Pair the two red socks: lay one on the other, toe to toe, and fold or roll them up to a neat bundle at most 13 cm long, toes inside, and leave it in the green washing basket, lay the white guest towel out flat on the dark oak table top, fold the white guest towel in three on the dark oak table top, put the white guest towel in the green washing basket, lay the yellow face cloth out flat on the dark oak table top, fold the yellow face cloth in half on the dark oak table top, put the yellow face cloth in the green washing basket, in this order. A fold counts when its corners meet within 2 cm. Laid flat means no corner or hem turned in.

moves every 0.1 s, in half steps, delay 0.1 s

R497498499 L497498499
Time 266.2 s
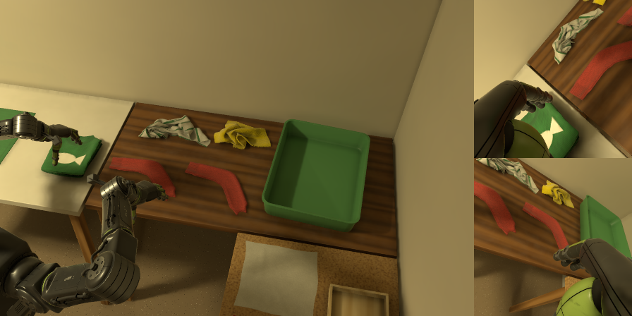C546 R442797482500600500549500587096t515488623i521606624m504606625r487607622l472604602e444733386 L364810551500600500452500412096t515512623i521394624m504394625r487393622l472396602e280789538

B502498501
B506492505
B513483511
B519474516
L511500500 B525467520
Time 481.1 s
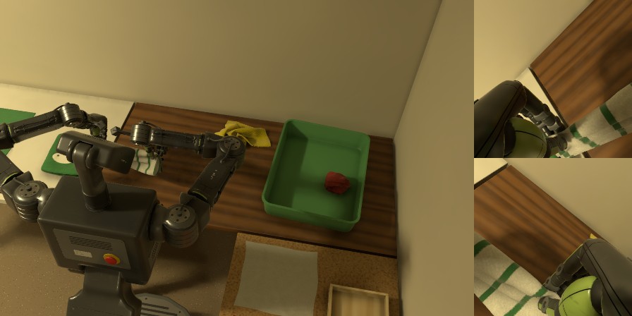C546 R434827569500600499525501597002t515532625i521549625m503550626r487547622l473549609e504786529 L383827587500600500464500407002t516464626i522449626m503446626r487453622l473451609e306787531

R447480536500512500500 L457478564500510500500
R447480536501512502500 L459478564503510501500e505490507
R448480538503512501500 L458478562503510501500
R448480538502512499500e427474509 L458478562500510500500
R447480536502512499500e423458504 L457480562500510500500
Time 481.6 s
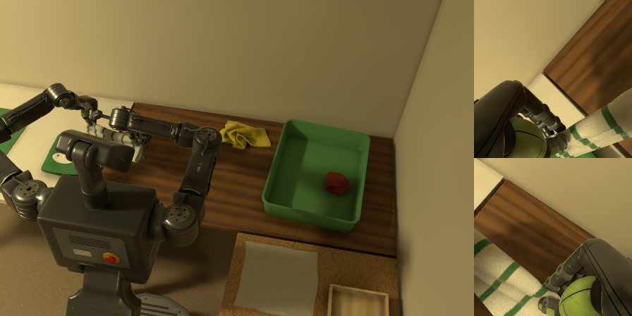C546 R420821580500600500536500593002t515532625i521549625m503550626r487547622l473549609e485782535 L371821605500600500456500410002t516464626i522449626m503446626r487453622l473451609e306785531

R447478536502512499500e423452498 L458478562502508499500
R450480533503512501500e424464496 L462478559503508501500
R471486519e452482496 L477486536
hold
R506498498500500500500
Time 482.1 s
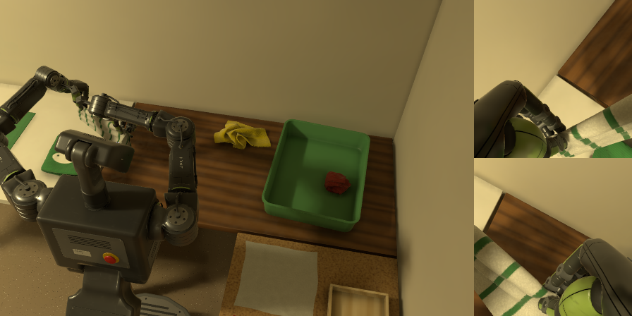C546 R406817589500600500545500589002t515532625i521549625m503550626r487547622l473549609e466772535 L361817621500600500449500414002t516464626i522449626m503446626r487453622l473451609e312784536

hold
hold
hold
L499498498
B501500496
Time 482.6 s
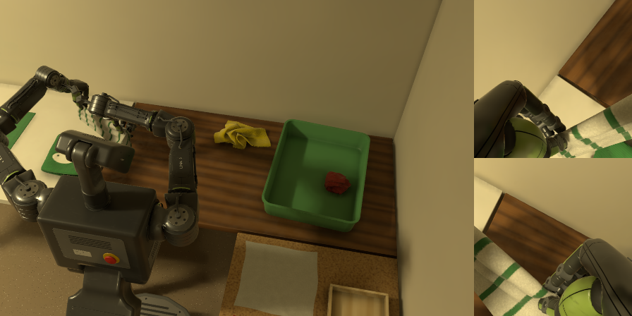C546 R407817589500600500545500589002t515532625i521549625m503550626r487547622l473549609e466772535 L361817621500600500449500414002t516464626i522449626m503446626r487453622l473451609e312784536

B503501489
B505501480
B507501471
Lm501504498 B509501463
B511501455
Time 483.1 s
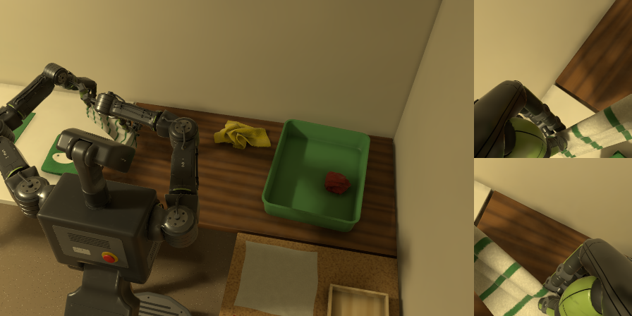C546 R412817591500600500549500587002t515532625i521549625m503550626r487547622l473549609e470773534 L368817625500600500446500416002t516464626i522449626m503446626r487453622l473451609e316784544

B512502447
B514502441
B516502435
B517502430
B518502426
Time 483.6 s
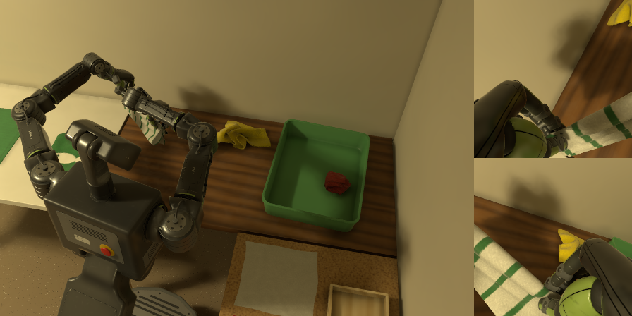C546 R438817596500600500565500576002t515532625i521549625m503550626r487547622l473549609e486773528 L401817637500600500431500428002t516464626i522449626m504446625r487453622l473451609e337784569

B519502423
B519502420
B519502419
B520502418
B520502418
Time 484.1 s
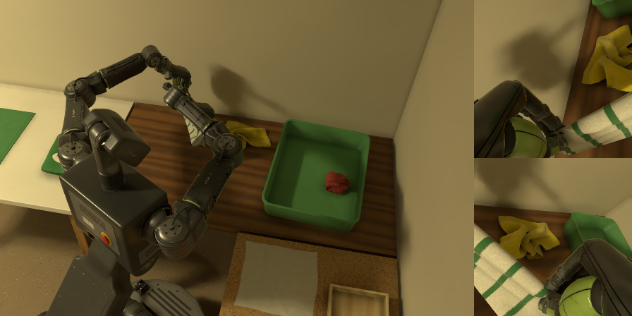C546 R483817592500600500585500552002t515532625i521549625m503550626r487547622l473549609e505773515 L461817644500600500411500454002t516464626i522449626m504446625r487453622l473451609e375784597

B520502419
B519502422
B518502424
B517502428
B516502435
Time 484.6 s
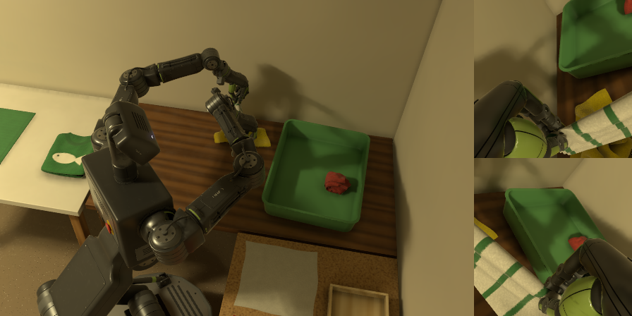C546 R522817576500600500597500524002t515532625i521548625m503550626r487547622l473549609e520773496 L517817632500600500402500482002t516464626i522449626m504446625r487453622l473451609e420784614

B515502441
B513501447
B511501453
B509501461
B507501469
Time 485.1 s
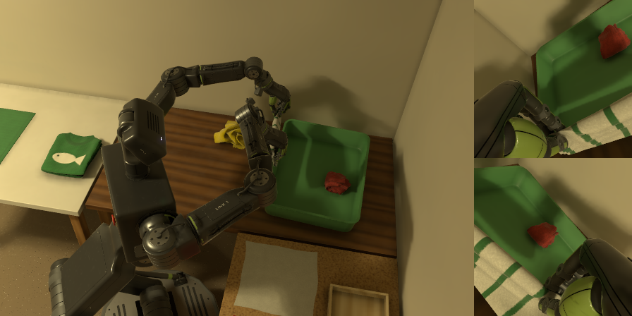C546 R547817558500600500600500503002t514532625i521548625m503549626r487547622l473549609e527772480 L553817613500600500400500504002t517464626i522448626m504446625r487453622l473451609e455784616

B505501478
B503501487
B502501495
hold
hold
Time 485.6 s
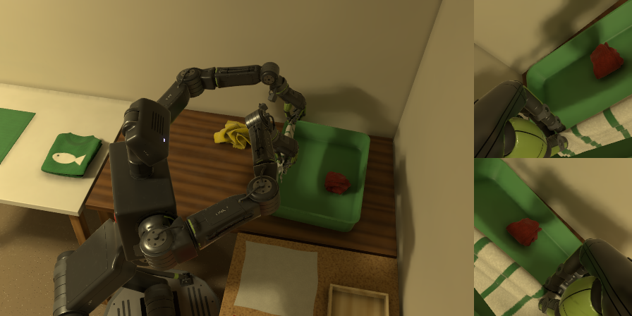C546 R554817551500600500600500495002t514532625i521548625m503549626r487547622l473549609e528772474 L564817605500600500401500511002t517464626i522448626m504446625r487453622l473451609e467784616

hold
hold
hold
hold
hold
hold
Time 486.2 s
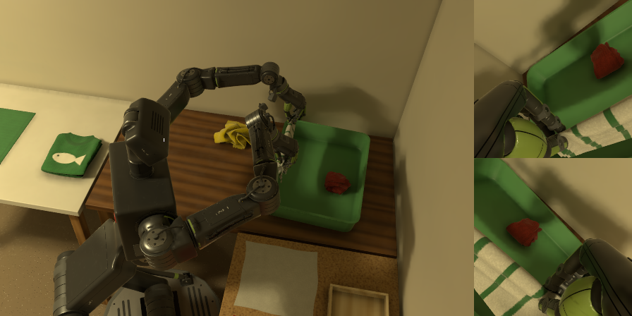C546 R554817551500600500600500495002t514532625i521548625m503549626r487547622l473549609e528773474 L564817606500600500401500511002t517464626i522448626m504446625r487453622l473451609e467784616

R502524496 L502522496
R506550496 L508548497
R510564495 L512562495
R510562495 L512558495
R510558495 L510556495500502500500
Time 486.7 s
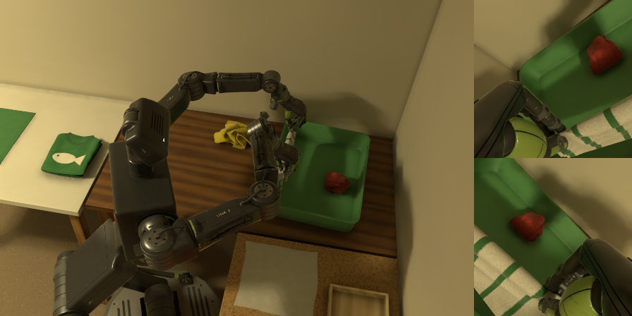C546 R556828550500600500600500495002t514532625i521548625m503549626r487547622l473549609e529778474 L566828605500600500401500511002t517464626i522448626m504446625r487453622l473451609e468788615

R510556495502502500500 L510556497
R512554495 L514552495
R517550493e500542498 L519548493
R523544494500500498500e498540500 L523542494500500498500e521518486
R527536492500500496500e496540500 L525538492500500496500e521510486
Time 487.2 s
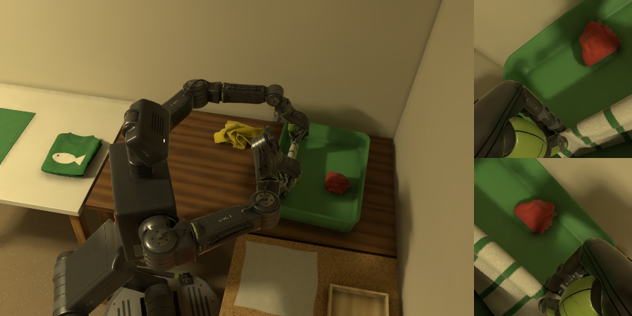C546 R560844549500600500600500494002t514532625i521548625m503549626r487547622l473549609e530788473 L571843604500600500401500512002t517464626i522448626m504446625r487453622l473451609e471795613

R529528492501500492500e496536500 L531526492501500490500
R531528490501500488500 L531528490499500488500
R535520493501500486500 L535518491499500486500
R537516491499500484500e496522500 L537516491499500484500
R535516491499500486500e494530500 L535518491499500486500
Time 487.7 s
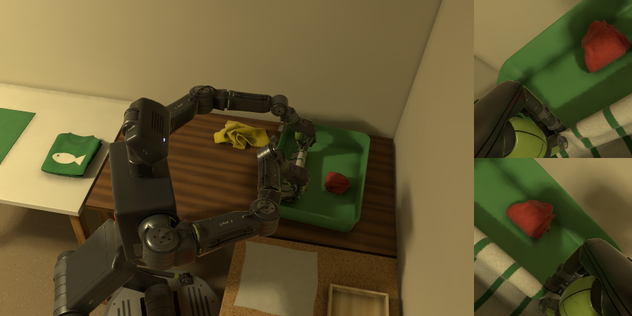C546 R568851548508600500600492494002t514532625i521548625m503550626r487547622l473549609e530796473 L579850603508600499401508512002t517464626i522448626m504446625r487453622l473451609e476799609

R531520492501500490500 L531520492499500490500
R523520494 L523520494
R512522495500500500500 L512522495500500500500
R500522498500500506500 L502520496502498506500
R494522500501500512500 L494522498503500512500
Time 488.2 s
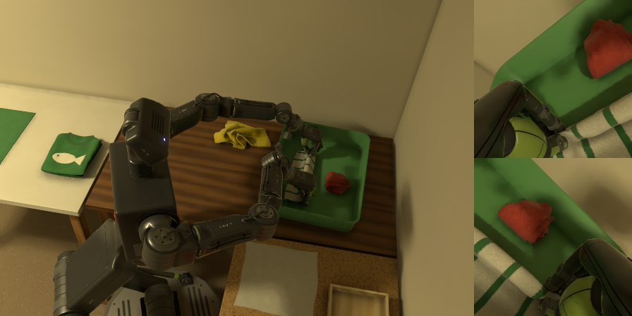C546 R576858546514599499599486494002t514532625i521548625m503550626r487547622l473549609e529802473 L587857601514599498402514512002t517464626i522448626m504446625r487453622l473451609e482803604

R496520498503500518500 L494518500503500518500
R498516498503500520500 L498516498503500520500
R500510498501500514500 L498510498503500514500
L496508498
hold
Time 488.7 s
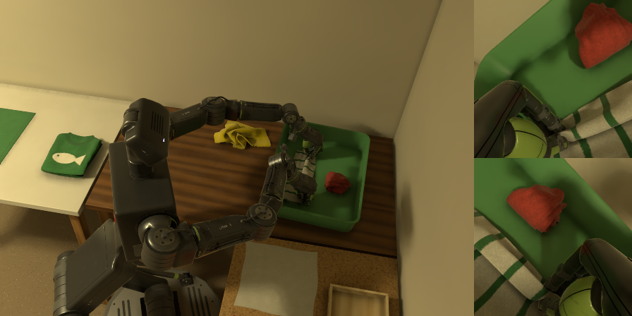C546 R575862547500600501600500494002t514532625i521548625m503549626r487547622l473549609e527804474 L587860601501600500401501512002t517464626i522448626m504446625r487453622l473451609e488803599

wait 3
L496506500
Rt501511497i500499500m500501500r499505501l498506501 L496504500t499490496i499504498m500499500r499494501l498495501
R498504496t501497499i501518503m500516501r499514501l497519502 Lt499506499i500488501m500486501r499480502l497485502
R500504496t501485499i500529501m500527500r498532502l498526501 L498504498t498519499i499475500m500477500r498471500l499473501
R504502496t500481499i500527500m501524500r501523500l501525499 L500502498t499523500r500475499l501475499
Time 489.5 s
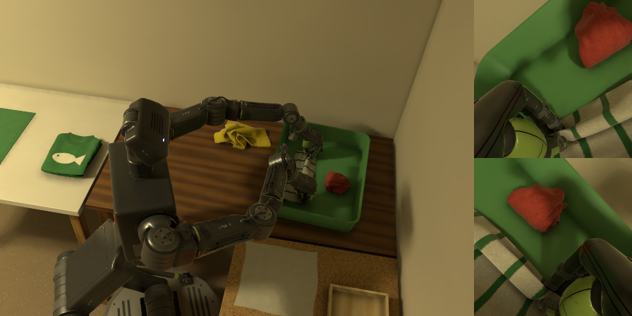C546 R575862547500600501600500494004t515533625i521551626m503553626r487553623l471555610e527804474 L586861601500600500401500512005t516464625i522446626m504442625r486446623l471445611e488803598

R504500496t500481499i500523497m501520498r502513498 L502496494500500498500i499481498m500486499r502485498
R504500494t500490500i500516496m501512499r502506498l502508499 L504494494t500507500i500492499m500494500l502492498
R502498494t500494500i500507498m500509499r500505499 L504496496l501496499
R504498496i500499500m500503500 L504496496r500499500
R504498496t500499500i500496502m500498501 L502496496500500498500i500501500
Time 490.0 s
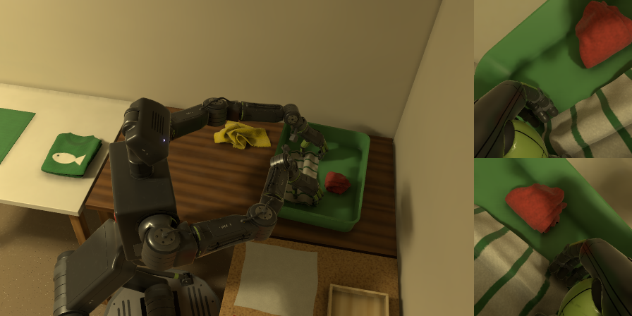C546 R577863546500600500600500494056t515512624i521584624m504582625r488578622l472581610e527804474 L588861601501600500401501512050t515486625i521420625m504420625r488421621l473419609e489803597

R504498496t500507500i500498501m500500501r500498500l500498500 L504496496
R504498496t500513499i500497500m500499500 L504496496
R504498496t500516499i500496500m500499500 L504496496
R506498496t501513499i500495500m500497500r500498500l500499500 L504496496502500498500
R506498496t500506500r500497500l500497500 L504496494
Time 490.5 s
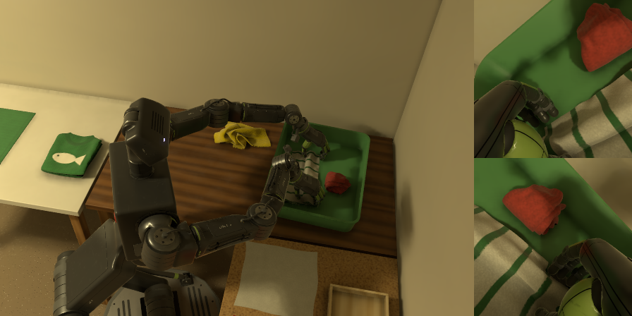C546 R578863546500600500600500494044t515521623i521579625m504582625r487578622l472580610e527804474 L589861601501600500401501512050t515486625i521421625m504420625r488420622l473418609e491803595

R504498496i500498500m500497500r500496500l500496500 L502496496
R504498496t500499500i500498500m500497500r500495500l500495500 L502496496500500498500
R504498496i500499500 L502498496
R504498496t500498500l500497500 L504498496
R504494496t500498501r500499500 L504494496
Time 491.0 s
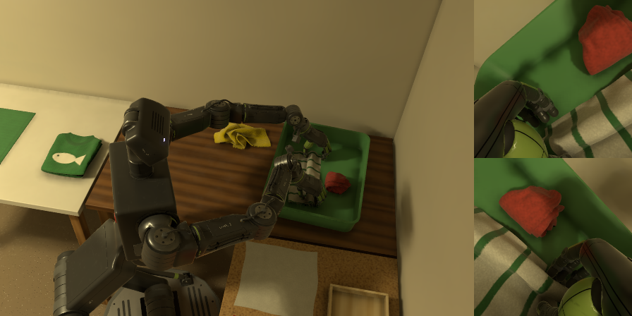C546 R580863546500600500600500494035t515526623i521574625m504577625r487573622l472575610e527804475 L591861601503600501401503512050t515486625i521421625m504420625r488420622l473418609e492803594

R502478496 L502476496
R500460496i500501500 L498460498500500502500
R500450498t500491500i500504500m500502500r500508500l500508500 L498450498
R498450496t500490500i500505500m500503500l500509500 L498450496500500502500
R500452496 L500450496500500502500
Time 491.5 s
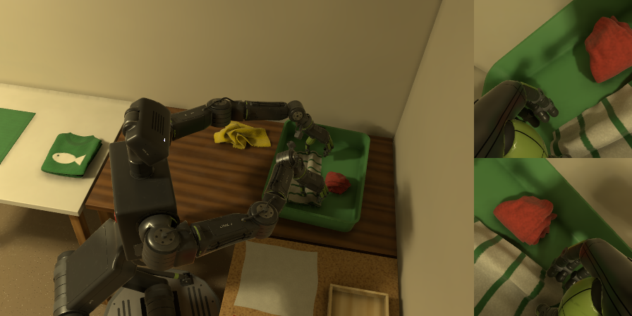C546 R581856545500600500600500494039t515523624i521575625m504577625r487573622l472575610e528801474 L592855600502600501401502512050t515486625i521421625m504420625r488420622l473418609e493800594

R500456496e504474500 L500454496500500504500
R498472498e502480504 L498470496
hold
hold
hold
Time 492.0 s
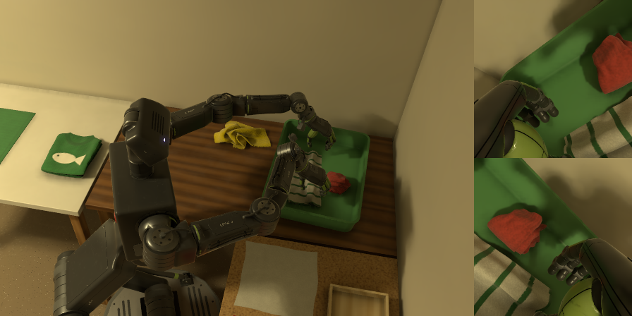C546 R581848545500600501600500494050t515514624i521579625m504580625r487579622l472582610e529796473 L592846600500600500401500513050t515486625i521421625m504420625r488420622l473418609e494795594

hold
hold
R498496494 L496496496
L496494494
hold
R498496498
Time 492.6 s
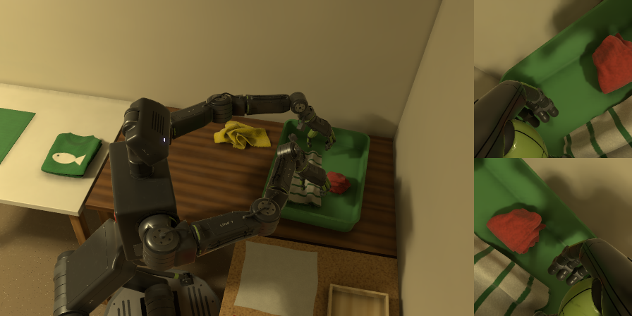C546 R581848545500600501600500494050t515514624i521579625m504580625r487579622l472582610e530796473 L592846600500600500401500512050t515486625i521421625m504420625r488420622l473418609e494795594

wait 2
R498508498500502500500t500506500i500495500m500495500r500495500l500497500 L492506497t500495500i500505500m500505500r500505500l500506500
R498518498500506500500 L486516497
R498522500500508498500i500495500r500495500l500497500 L484522499500502500500t500494500i500505500m500505500r500505500l500505500
R498520500500508498500t500501500i500499500m499500500l500496500 L484522499t500497499i500502500m500501500e489506509
R498522498500506500500t500506499i500498500m500499500 L486520499t500493499i500504500m500502500
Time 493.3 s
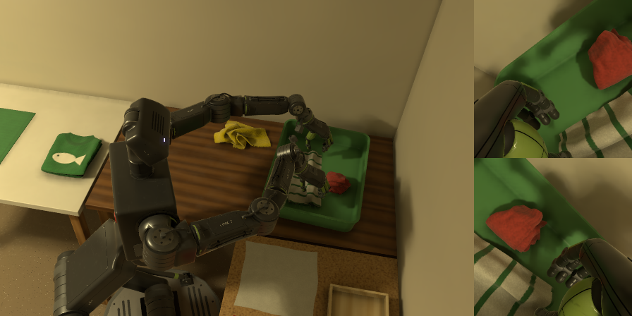C546 R581851545500600500600500491040t515519624i521574625m504575625r488575622l472579610e528797475 L590849600500600500401500513041t515481625i521426625m504425625r488425622l473424609e492797596

R498520498500506500500t500501500i500499500m500500501 L488518497t500498500i500502500m500501500r500501500
R498520498t500505500i500497500m500498500 L490520497t500494499i500503499m500502499
R496520500500502500500t500500501i500499500m500499500 L492520497500502500500t500503500i500499500m500501500
R498520498t500498500m500498499 L494520498t500503500
R498520498i500501500m500499500 L496520496
